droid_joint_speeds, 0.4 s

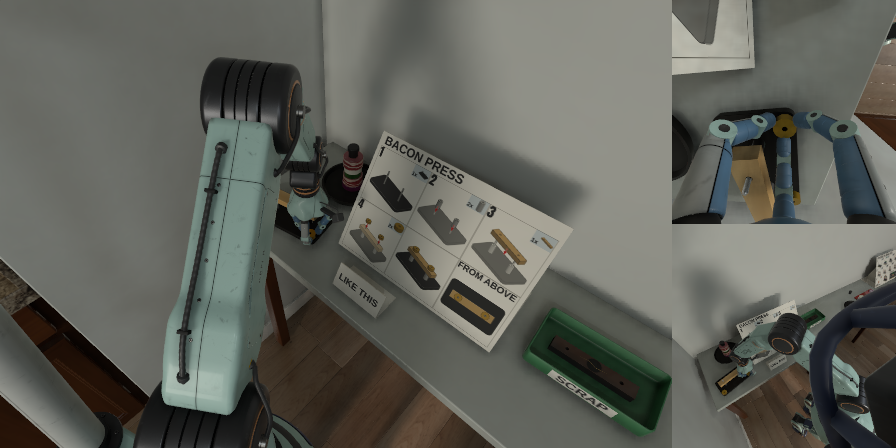R joints -17 39 98 -3 35 -117, 484 152 31, 0 0 -100, -73 69 0, 24, tips 0 -20 146, 18 10 146, -18 10 146. Torso joints 283. Base. Camera -71 -189 811, 59 29 -76, 43 -90 -1

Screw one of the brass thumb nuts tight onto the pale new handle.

[0.00, -0.02, 0.00, 0.00, 0.02, -0.02, 0.95, 0.000, 0.011, -0.006, -0.013, -0.009, -0.007, 0.014, -0.006, -0.007, 0.000, 0.000, 0.000, 0.000]
